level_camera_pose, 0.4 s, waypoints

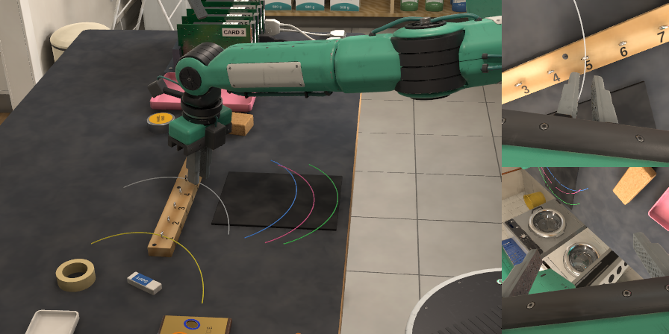R -114 544 1580, 41 69 -60, -25 72 65, 110. L -127 754 1262, -12 99 7, 65 2 76, 15. Camera 795, -2 51 86, 100 5 0
R472636645541569440475572565110 L468688566488599507565502576015

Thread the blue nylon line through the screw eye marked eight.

L488683562494600506593503538015
